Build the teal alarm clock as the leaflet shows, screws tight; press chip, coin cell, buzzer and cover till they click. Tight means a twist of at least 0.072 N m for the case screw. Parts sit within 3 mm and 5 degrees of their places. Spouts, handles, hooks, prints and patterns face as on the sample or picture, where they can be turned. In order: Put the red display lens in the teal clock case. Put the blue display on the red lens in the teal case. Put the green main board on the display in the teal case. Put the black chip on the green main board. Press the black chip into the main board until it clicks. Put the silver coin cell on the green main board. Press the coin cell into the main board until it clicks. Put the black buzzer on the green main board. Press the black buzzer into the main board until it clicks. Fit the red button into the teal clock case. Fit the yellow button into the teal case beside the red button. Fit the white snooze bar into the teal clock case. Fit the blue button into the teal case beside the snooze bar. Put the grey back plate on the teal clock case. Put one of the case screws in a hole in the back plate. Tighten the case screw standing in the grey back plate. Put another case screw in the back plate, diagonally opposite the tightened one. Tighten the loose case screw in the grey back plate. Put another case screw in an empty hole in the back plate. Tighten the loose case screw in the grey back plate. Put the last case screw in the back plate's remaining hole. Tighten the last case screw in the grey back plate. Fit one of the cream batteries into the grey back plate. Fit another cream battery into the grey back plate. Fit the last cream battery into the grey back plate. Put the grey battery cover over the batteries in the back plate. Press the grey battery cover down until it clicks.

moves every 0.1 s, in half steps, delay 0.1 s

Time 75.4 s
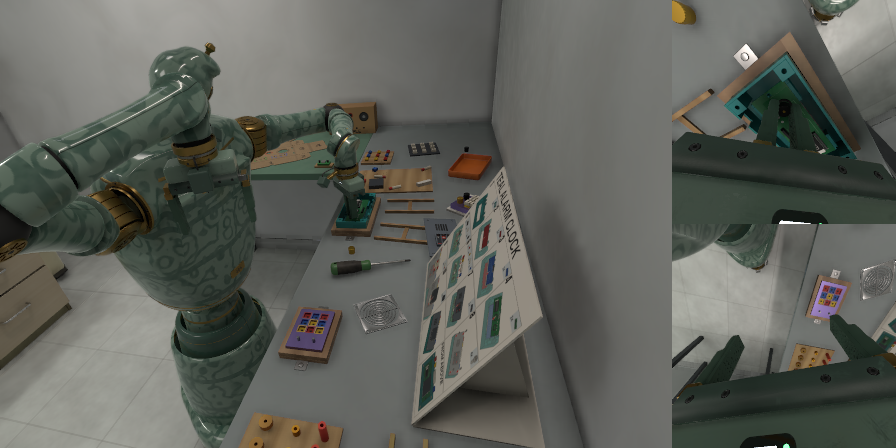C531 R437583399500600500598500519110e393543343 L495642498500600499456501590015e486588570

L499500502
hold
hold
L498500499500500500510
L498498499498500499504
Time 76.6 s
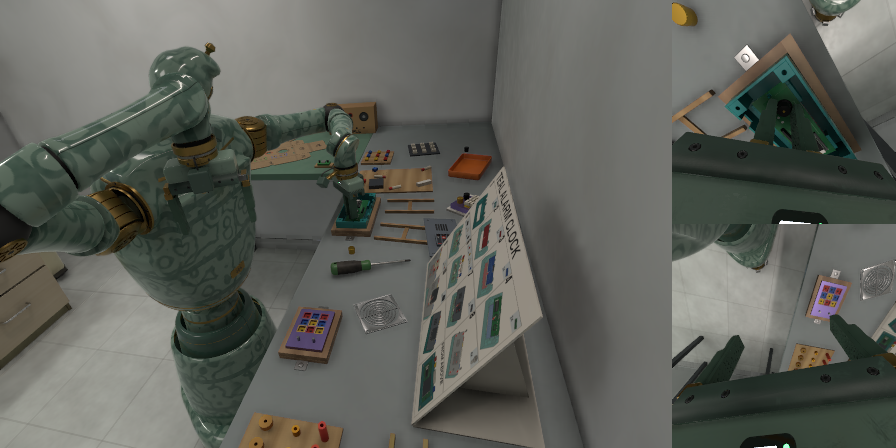C531 R437583399500600500598500519110e393543343 L494641498501600498456502590019e486588570

L500490500
L500496500502500501500
hold
hold
L499500502500500500481
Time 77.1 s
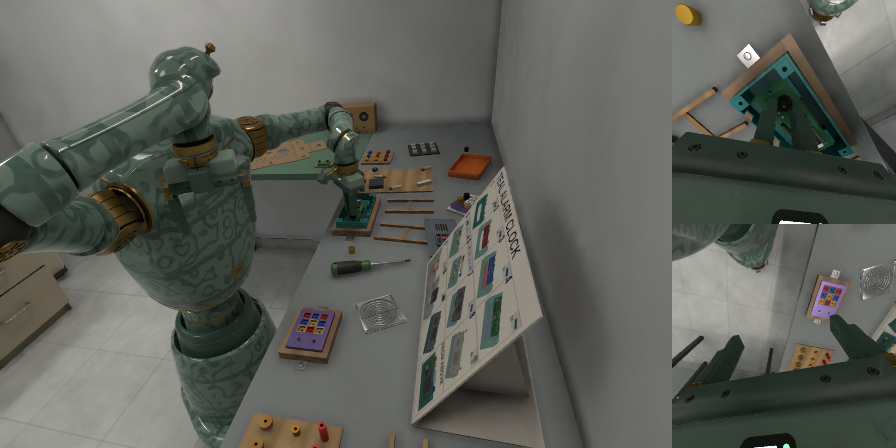C531 R437583399500600500598500519110e393543343 L495639498500600499456501590019e487586570

hold
hold
hold
hold
L498502499
L498504499
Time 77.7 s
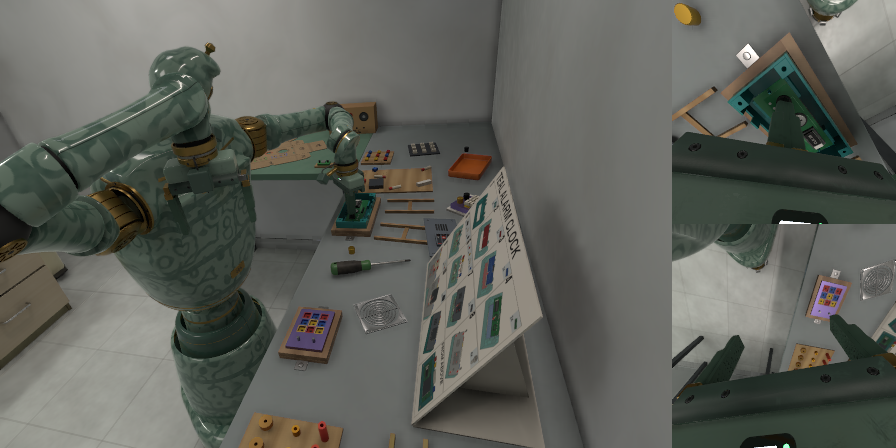C531 R437583399500600500598500519110e393543343 L495639498500600499456501590000e486586570

L500506500
L500508500
L499512502
L499516502
L499520502
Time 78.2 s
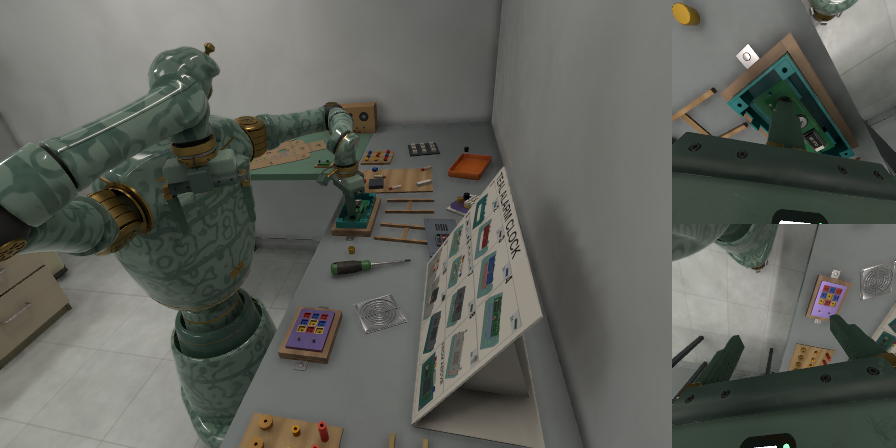C531 R436583399500600500598500519110e393542343 L495640498500600499456501590000e486587570

L499524502
hold
hold
L499508502
L501492506502502501500
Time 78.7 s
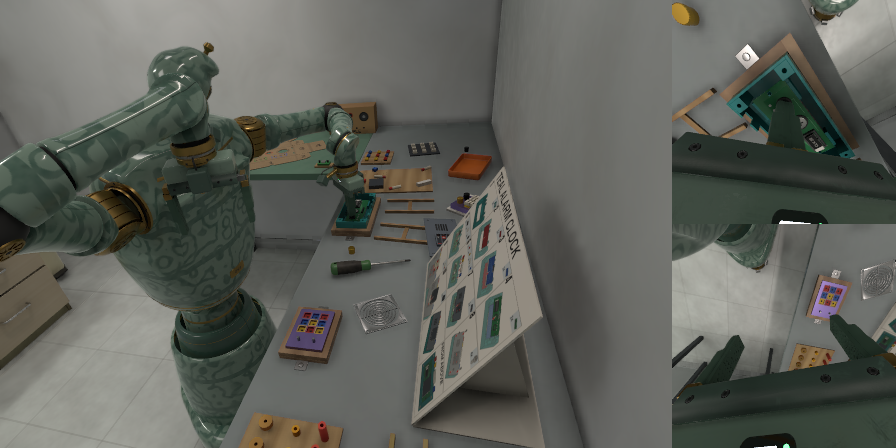C531 R436583399500600500598500519110e393543343 L495640498501600499456501590000e486587570

L504472527502510501500
L507456555500518500500
L513466580500522500500
L518486597500524500526
L520496606502524501500
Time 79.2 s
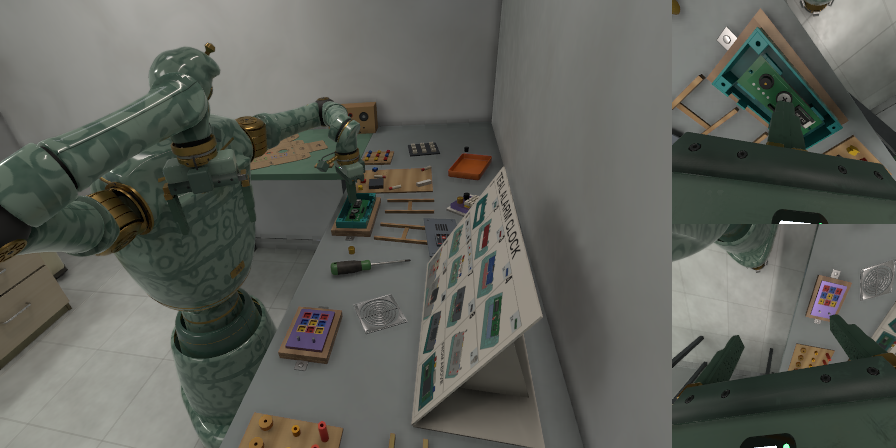C531 R437583399500600500598500519110e393543343 L496634508500600499467500595000e478583578

L519498607503524499500
L518498605503524499500
L518500605502524501500
L518500605502524501500
L517500603502524501500
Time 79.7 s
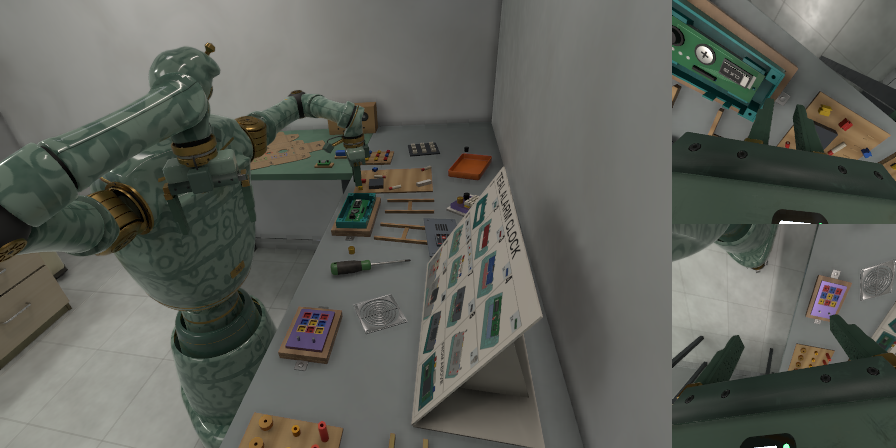C531 R437583399500600501598500519110e393543343 L502633537500600499489501599026e456578593

L517506603502524501500
L516512596503524499500e459502512
L513520575503524499500
L510528551500526500500
L504528527500524500500
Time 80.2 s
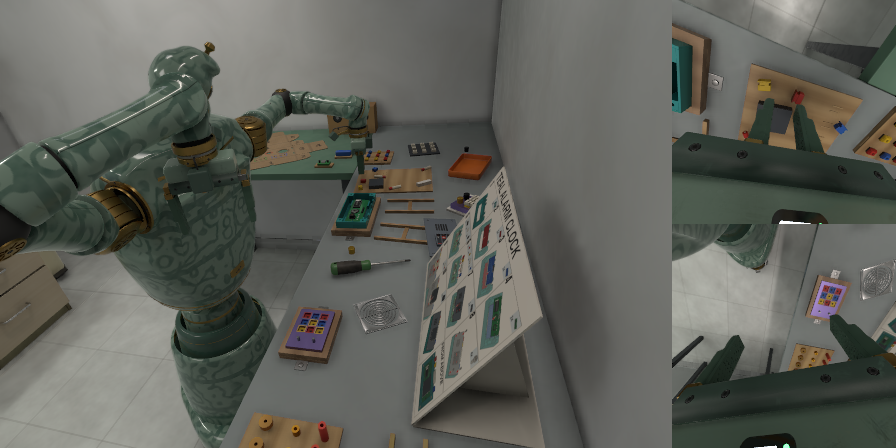C531 R437583399500600500598500519110e393542343 L506635561500600500510501600026e443576596

L501520510503522499500
L499510502503514499500
hold
hold
hold
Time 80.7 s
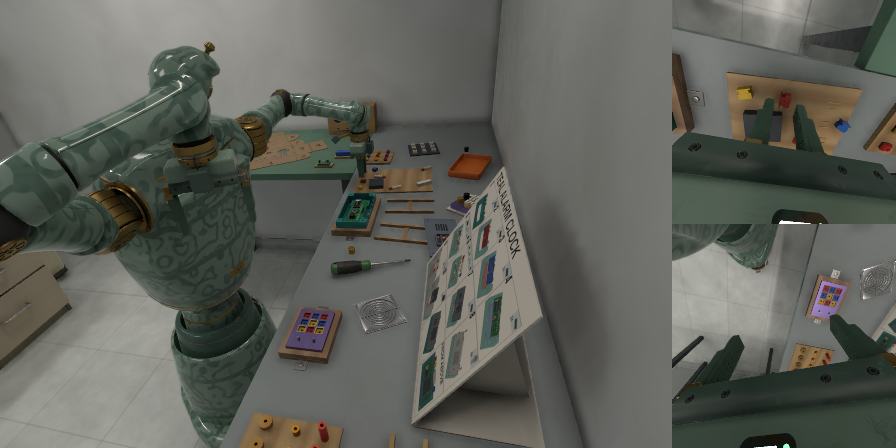C531 R437583399500600500598500519110e393542343 L507641567500600500527500596026e442577597

L499512502
L501526503498498499500
L499530502
L497526501
L497520501
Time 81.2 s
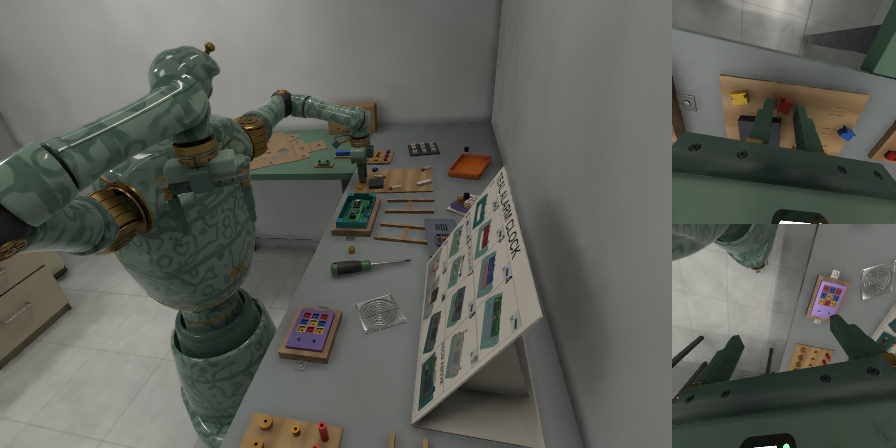C531 R437583399500600500598500519110e393542343 L507646567500600499526501597026e443577596

L500512500
L500506500
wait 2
L500498500
hold
L500498500
L500498500500500500483
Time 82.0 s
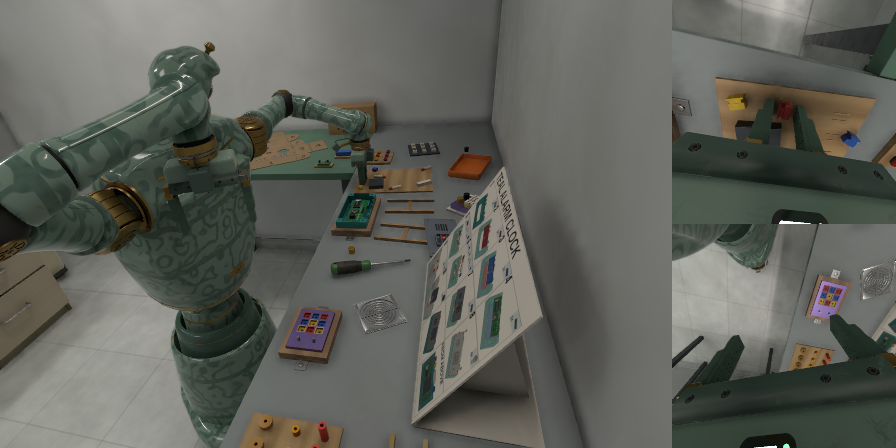C531 R437583399500600500598500519110e393542343 L507648567500600499526501597026e443577596

hold
hold
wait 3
L500496500
L500484500500502500500
L498470499500508500500e494504501
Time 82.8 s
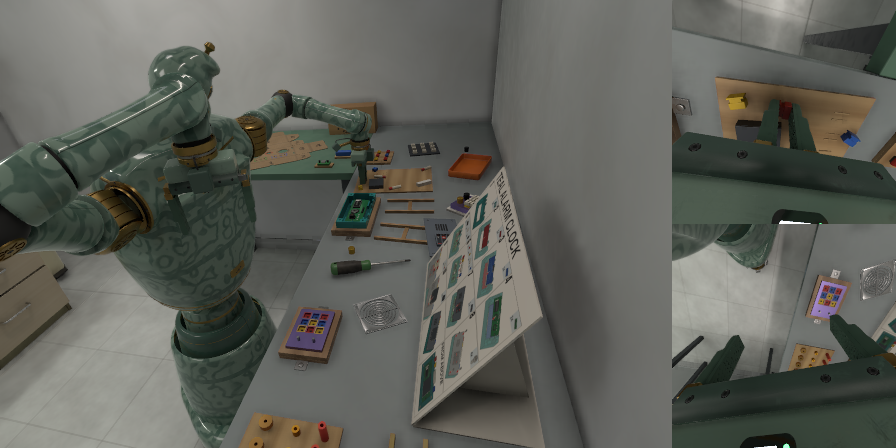C531 R437583399500600500598500519110e393542343 L507648567500600499526501597014e443577596

L500450488500530500500e497504501
L504438476502550501500e508502498
L508442448502560501500
L510454421499562502500
L512476408499560502500
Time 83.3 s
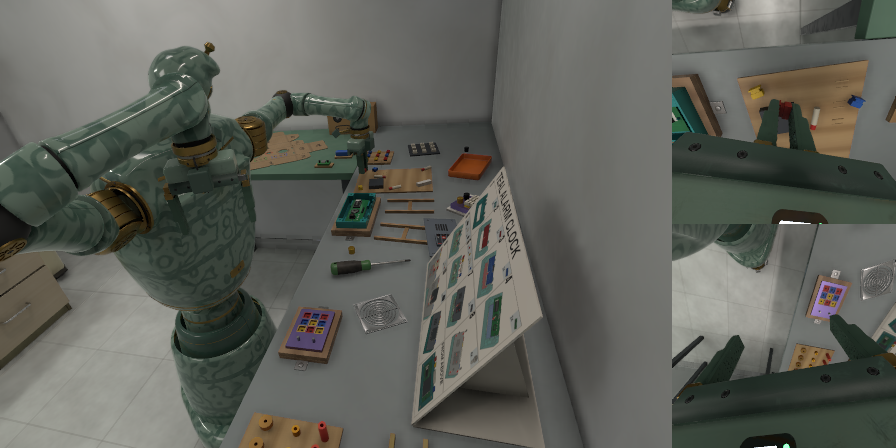C531 R437583399500600500598500519110e393542343 L508636563500600500551500586014e445578596

L511492402499560502500
L512498401500560500500
L512500401500562500500
L512506403499562502500
L511510409497560501500
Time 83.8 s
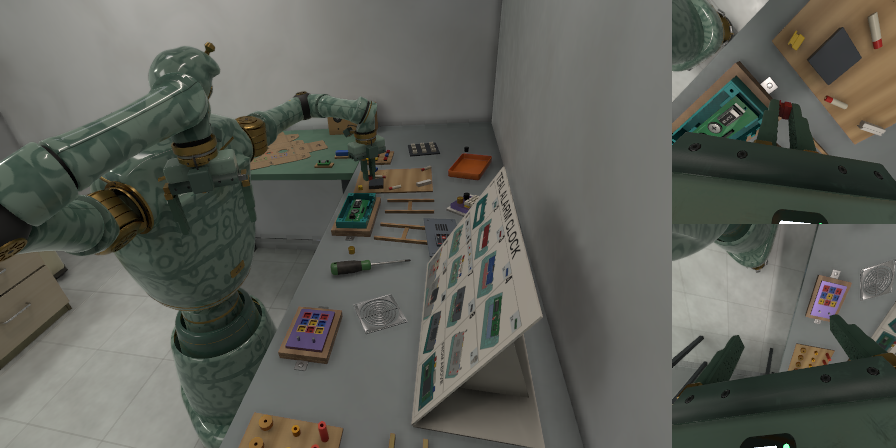C531 R437583399500600500598500519110e393542343 L511632537500600501590500543014e464580588

L507516431498560499500
L504522453498558499500e533502474
L501522477500548500500e515502488
L502516494500534500500e506502494
L500510500500518500500e500502500
